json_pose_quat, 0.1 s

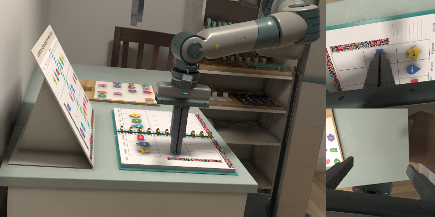R 624 -17 232, 0 0 -100, 0 -100 0, 128. L 355 852 30, 0 0 -100, 97 25 0, 2. Base. Camera 300 2033 478, 8 -96 -28, -99 -12 11
{"right": {"position": [0.624, -0.017, 0.232], "rotation": [0.001, 1.000, 0.000, -0.001], "gripper": 0.128}, "left": {"position": [0.355, 0.852, 0.030], "rotation": [0.001, -0.612, -0.791, -0.002], "gripper": 0.002}, "base": [0.000, 0.000, 0.000]}

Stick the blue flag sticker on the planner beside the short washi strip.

{"right": {"position": [0.625, -0.016, 0.231]}, "left": {"position": [0.358, 0.847, 0.040], "rotation": [0.001, -0.612, -0.791, 0.000], "gripper": 0.006}}
